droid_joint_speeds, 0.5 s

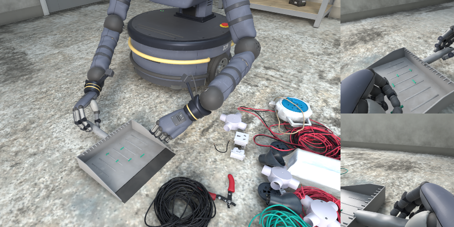R joints 30 0 -45 50 18 -6 44, 636 80 52, 25 63 -73, 94 1 33, 18, tips 15 29 125, 21 64 126, 4 61 125, -12 58 122, -28 60 109. L joints 6 32 -2 78 -102 52 156, 525 297 71, 1 -53 -85, -98 17 -12, 0, tips 18 -38 106, 19 -52 107, 6 -44 68, -10 -41 60, -22 -40 55. Torso joints 40. Camera 973 707 628, -62 -49 -62, -63 78 1

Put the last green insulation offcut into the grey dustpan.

[0.00, 0.00, 0.00, 0.00, 0.00, 0.00, 0.00, 0.96, 0.000, 0.000, 0.000, 0.000, 0.000, 0.000, 0.000, 0.000, 0.000, 0.000, 0.000, 0.000, 0.000, 0.000, 0.000, 0.52, -0.31, -0.11, -0.94, 0.25, 0.03, -0.72, 1.00, 0.000, -0.005, 0.000, 0.002, 0.004, -0.002, 0.000, 0.000, -0.005, 0.000, -0.003, -0.005, -0.001, 0.000, -0.003, 0.000]
